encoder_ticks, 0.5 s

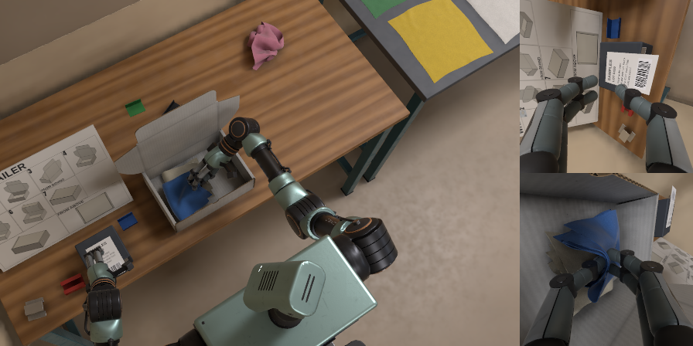R joints 27 2 64 52 -95 -88, 546 -72 864, -7 76 -64, 3 64 76, 1, tips 0 -9 147, 12 8 148, -12 8 148. L joints -16 36 138 26 -74 25, 451 271 976, 64 -13 -76, -77 -1 -64, 22, tips 0 20 145, 12 -19 146, -12 -19 146. Torso joints 761. Base. Camera -16 184 2476, 28 -25 -93, -55 -83 6
2358,2066,2774,2634,967,1049,1,0,-9,147,12,8,148,-12,8,148,1865,2455,3618,2346,1206,2335,22,0,20,145,12,-19,146,-12,-19,146,761,0,0,2048

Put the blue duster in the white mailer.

2424,2049,2683,2548,991,1032,0,0,5,141,12,-2,143,-12,-3,143,1864,2456,3618,2346,1206,2335,23,0,21,145,12,-19,146,-12,-19,146,761,0,0,2048
